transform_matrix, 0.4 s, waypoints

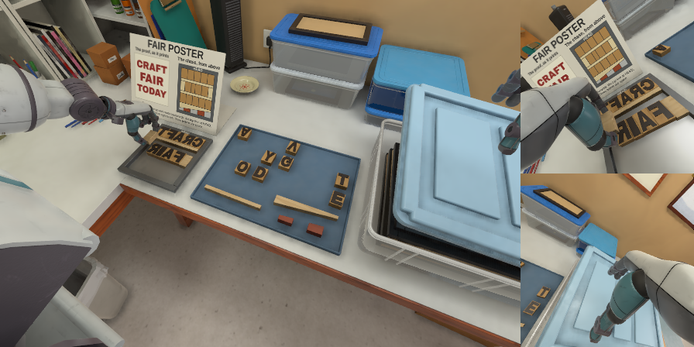R 651 -168 1199, 0 0 -100, 100 0 0, 119, tips 21 -14 152, 30 130 154, 6 130 155. L 508 691 868, 3 0 -100, -99 -13 -3, 28, tips 22 -24 153, 22 -90 154, 9 -55 79. Camera 163 37 1465, 52 30 -80, 50 -87 0
right matrix: -0.001 1.000 -0.001 0.651 1.000 0.001 0.004 -0.168 0.004 -0.001 -1.000 1.199; gripper: 0.119; thumb: 0.021 -0.014 0.152; index: 0.030 0.130 0.154; middle: 0.006 0.130 0.155
left matrix: 0.129 -0.991 0.026 0.508 -0.992 -0.129 -0.001 0.691 0.004 -0.025 -1.000 0.868; gripper: 0.028; thumb: 0.022 -0.024 0.153; index: 0.022 -0.090 0.154; middle: 0.009 -0.055 0.079

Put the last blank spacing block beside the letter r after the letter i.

right matrix: 0.000 1.000 0.000 0.652 1.000 0.000 0.000 -0.168 0.000 0.000 -1.000 1.198
left matrix: 0.127 -0.992 0.024 0.491 -0.992 -0.127 0.000 0.715 0.003 -0.024 -1.000 0.848; gripper: 0.013; thumb: 0.022 -0.036 0.151; index: 0.023 -0.078 0.152
